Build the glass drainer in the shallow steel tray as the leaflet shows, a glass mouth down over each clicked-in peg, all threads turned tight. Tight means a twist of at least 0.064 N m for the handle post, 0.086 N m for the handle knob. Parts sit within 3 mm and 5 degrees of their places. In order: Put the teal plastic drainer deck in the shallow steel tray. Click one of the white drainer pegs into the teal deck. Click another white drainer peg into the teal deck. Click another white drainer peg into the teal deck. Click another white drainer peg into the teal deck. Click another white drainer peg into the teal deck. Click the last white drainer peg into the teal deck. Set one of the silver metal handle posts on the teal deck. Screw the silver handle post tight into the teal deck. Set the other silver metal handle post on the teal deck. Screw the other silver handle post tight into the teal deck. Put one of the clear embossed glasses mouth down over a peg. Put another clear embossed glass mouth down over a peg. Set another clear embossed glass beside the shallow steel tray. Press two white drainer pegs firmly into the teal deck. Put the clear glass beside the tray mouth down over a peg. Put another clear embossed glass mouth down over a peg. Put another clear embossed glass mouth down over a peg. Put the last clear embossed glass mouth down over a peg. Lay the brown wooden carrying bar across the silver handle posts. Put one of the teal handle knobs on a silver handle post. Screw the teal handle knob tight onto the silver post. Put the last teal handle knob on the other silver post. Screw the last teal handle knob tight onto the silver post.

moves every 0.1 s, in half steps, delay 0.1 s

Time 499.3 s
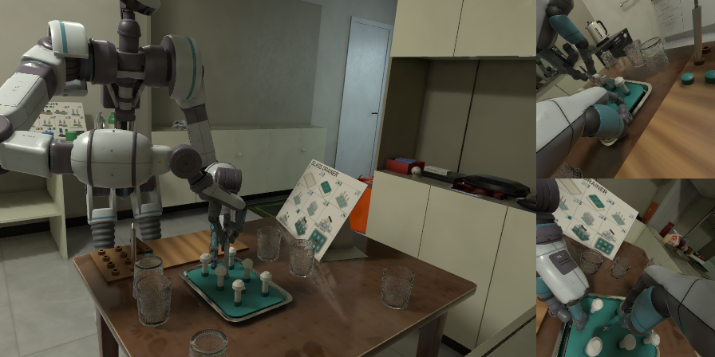C514 R483606503501600500598499518000t519545653i524570655m509555579e346544471 L473633535500600494487506599000t545405617i540364649m508450580e446603673

R502500499500518500500t508531487i505471487
R502500499500524500500
R502500499500528500500
R503500501500528500500 Li500515505
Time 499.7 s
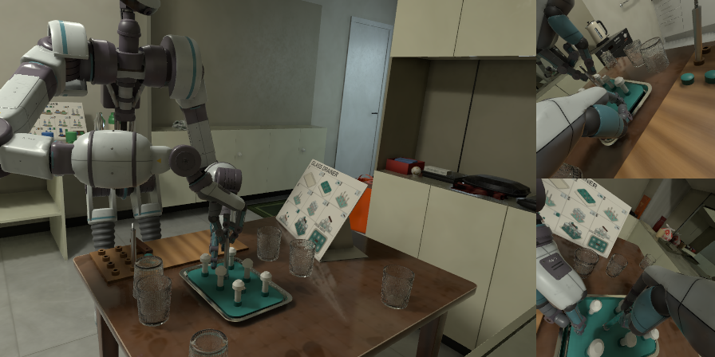C514 R483606503501600500600499504000t519545653i527570655m509555579e345547473 L473633535500600494487506599000t545405617i540364649m508450580e446603673

R501500502500526500500
R503500501500520500500t510531487
R503500501500512500500
hold
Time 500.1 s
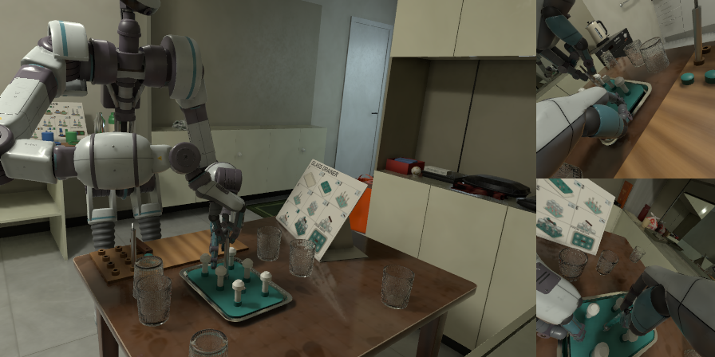C514 R483606503501600500599499487000t518545653i527570655m509555579e345551475 L473633535500600494487506599000t545405617i540364650m508450580e445603673

Rt512531487
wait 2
R503500501500504500500t513531487
R503500501500510500500 Li499515504
R501500502501518502500
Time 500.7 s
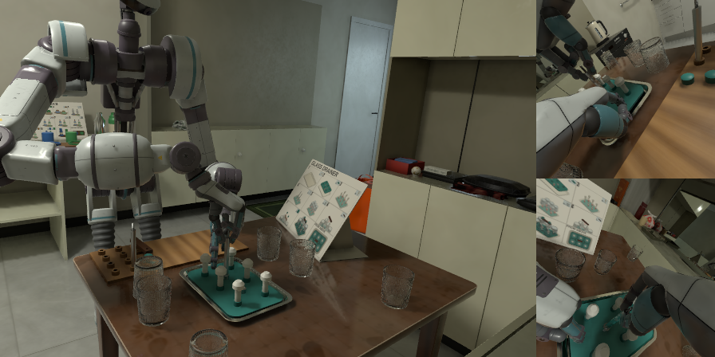C514 R483606503502600500599498484000t518545653i527570655m509555579e345552475 L473633535500600494487506599000t545405617i540364650m508450580e445603673

R503500501501524502500t514531487
R503500501498522501500
R502500499498514501500
R502500499500508500500t516532487i502472487
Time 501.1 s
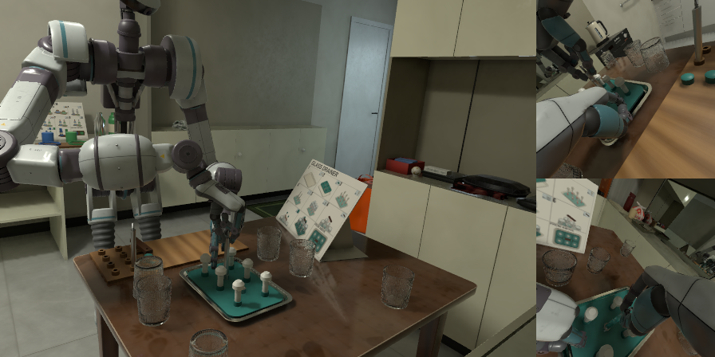C514 R483606503501600499596499470000t518545653i528569655m509555579e346555477 L473633535500600494487506599000t545405617i540364650m508450580e445603673

R503500501500506500500
R502502499500498500500
hold
Rt496524489i504475488
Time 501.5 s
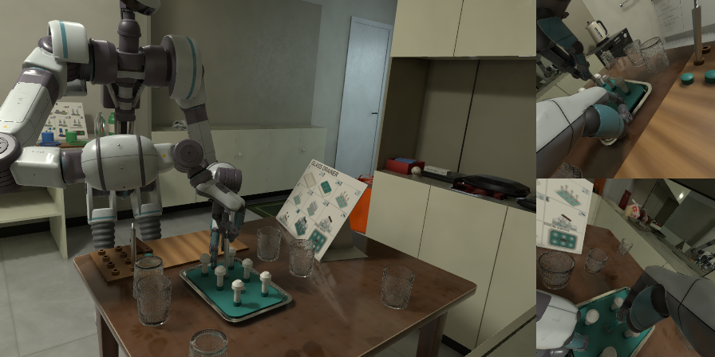C514 R483606504502600500595498470000t530552651i526565653m509555579e347555478 L473633535500600494487506599000t545405617i541363649m508450580e446603673

R497502492
Li498516505
R501502497500500500500
Ri505474487 Li498517505
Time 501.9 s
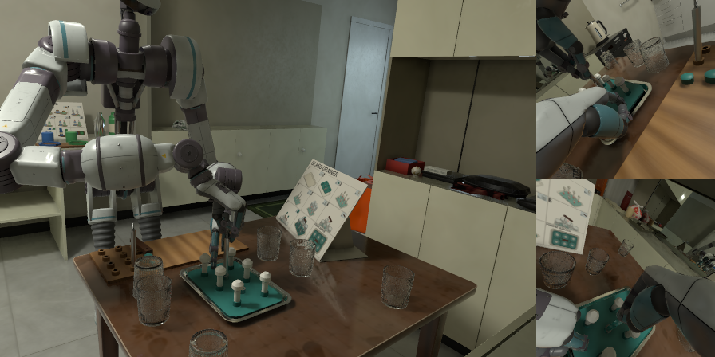C514 R483606505502600500595498470000t528552651i525565654m509555579e347556478 L473633535500600494488506599000t545405617i541363649m508450580e446603673

hold
hold
R501502497
hold
Ri505475488
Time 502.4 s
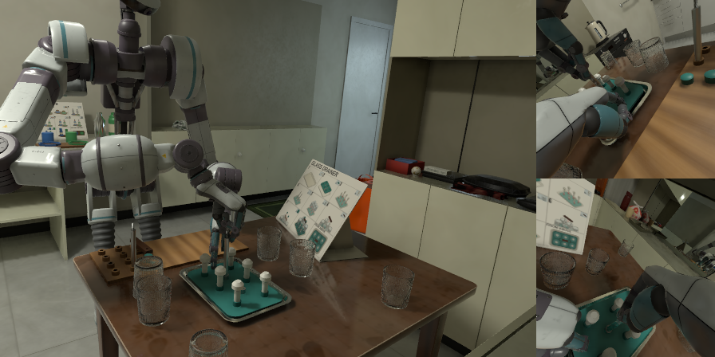C514 R483606505502600500595498470000t528552651i525565654m509555579e347556478 L473633535500600494488506599000t545405617i540363649m508450580e446603673

Rt498523489
R501502497i505476488 Li498517505
Rt498522488i505477488
Rt498521488
Rt498521488i505479489
Rt498520488 Li499518505
Rt497514492i503486493m500500501
Rt496498498i501503500m500498505
R499500498t495483502i498519504m500497509
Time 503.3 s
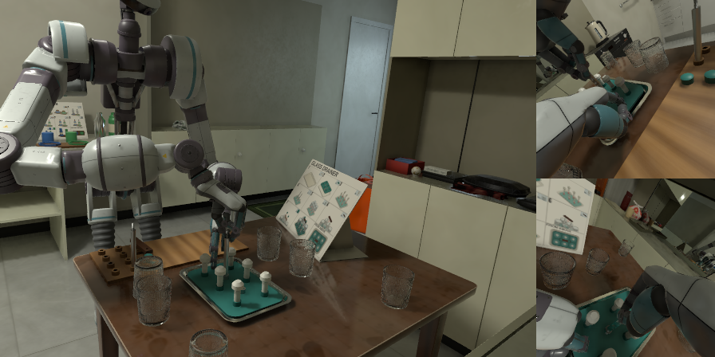C514 R484606505502600500595498470000t527550649i526565652m509555581e347556478 L473633535500600494488506599000t545405617i540364649m508450580e446603673

Rt495480502i497523504m500499507
Rt495484503i497517503m500501508
hold
Rt499499501m500500503
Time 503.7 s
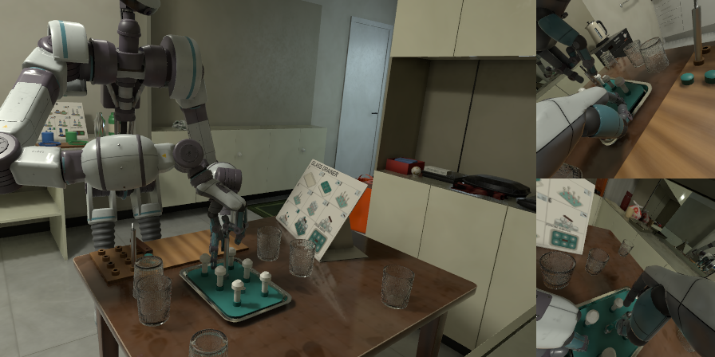C514 R483605504502600500595498470019t522531652i523586656m509554591e347556478 L473633535500600494487506599000t545405617i540364649m508450580e446603673

Rt500502501m500500502 Li498518505
R499502496500492500500
R497502491498482501500t500503501
R494502489499466503500 Li498518506
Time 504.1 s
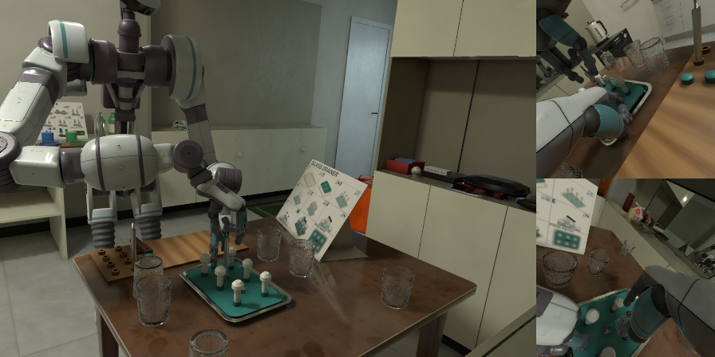C514 R483606504502600499597498476017t522533653i523586656m509554593e346554477 L473633535500600494488506599000t545405617i540364649m508450580e446603673

R496502495501452502500
R499502496502446499500t500501500
R499502498502446499500 Li498516505
R501500496502454499500t500501500
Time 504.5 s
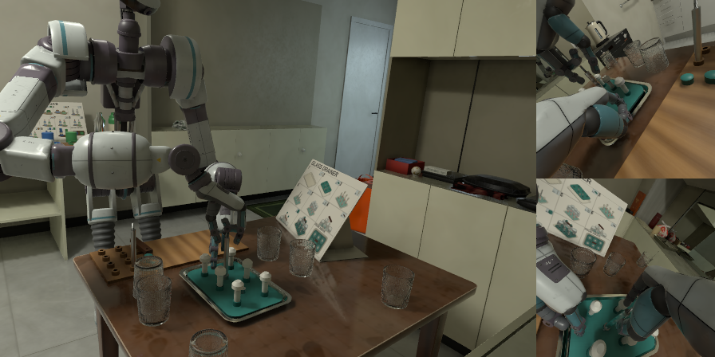C514 R482606503501600499599499513015t522534653i523586656m509554593e345546472 L473633535500600494488506599000t545405617i540364650m508450580e446603673

R501500496503464501500e510468486 Li499515504
R501500497503478501500
R501500497 Li499515504
hold
